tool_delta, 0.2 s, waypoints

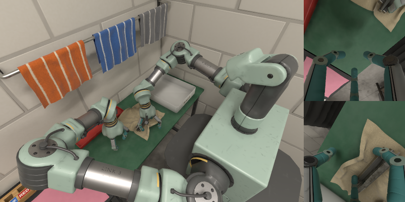R -26 782 569, 17 98 -9, -85 19 48, 97, tips 0 -56 147, 49 28 147, -49 29 147. L -187 695 411, 0 100 0, 85 0 52, 50, tips 0 33 146, 28 -16 147, -28 -16 147. Base. Camera 1625, -2 72 70, 100 3 0

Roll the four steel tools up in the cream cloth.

R500500500500500500501t500500500i499500499m499500500 L500500500500500500501t500500500i500500500m500500500 B500500500
